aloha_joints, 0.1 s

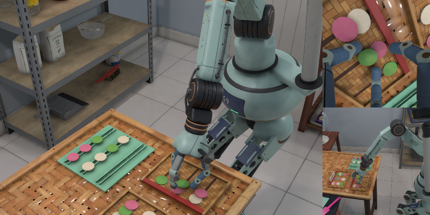R joints -34 31 104 -38 17 106, 471 309 48, 36 13 -92, 74 -64 19, 50, tips 0 -34 147, 27 16 146, -28 16 146. Torso joints 172. Base. Camera 929 944 853, -43 -69 -58, -85 53 0
[-0.590, 0.537, 1.821, -0.667, 0.297, 1.854, 0.35, 0.000, -0.034, 0.147, 0.027, 0.016, 0.146, -0.028, 0.016, 0.146, 0.172, 0.000, 0.000, 0.000]

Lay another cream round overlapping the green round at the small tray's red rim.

[-0.568, 0.498, 1.837, -0.600, 0.306, 1.766, 0.35, 0.000, -0.033, 0.147, 0.028, 0.017, 0.146, -0.029, 0.017, 0.146, 0.172, 0.000, 0.000, 0.000]
